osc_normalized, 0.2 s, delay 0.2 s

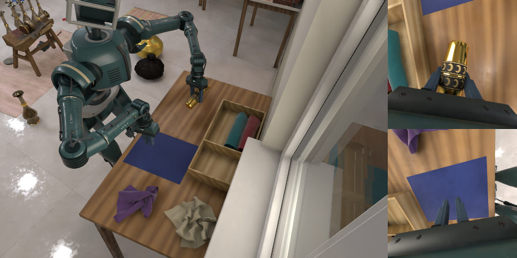R 356 -186 119, 14 0 -99, -99 0 -14, 16. L 437 186 109, 16 -27 -95, -91 34 -25, 48. Base. Camera 772 -831 1102, -20 62 -76, 92 38 6

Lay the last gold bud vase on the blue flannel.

[0.000, 0.000, 0.000, 0.000, 0.000, 0.000, 0.71, -0.085, -0.140, -0.064, -0.121, 0.121, 0.120, 0.23, 0.000, 0.000, 0.000]
